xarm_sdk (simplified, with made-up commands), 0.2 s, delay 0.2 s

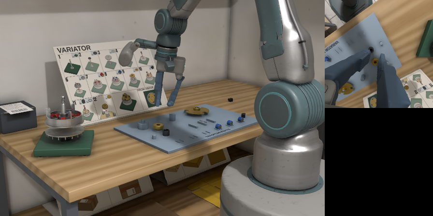R 487 -16 124, 9 8 -99, 76 64 12, 23. Base. Camera -404 795 460, 71 -65 -28, -68 -74 1
arm.set_servo_cartesian([486.7, -15.7, 124.3, 173.0, -0.2, 130.0])
arm.set_gripper_position(214)
base.move(0.0, 0.0, 0.0)

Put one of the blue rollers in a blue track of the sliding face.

arm.set_servo_cartesian([443.4, -116.2, 94.7, 173.7, 0.0, 158.5])
arm.set_gripper_position(240)
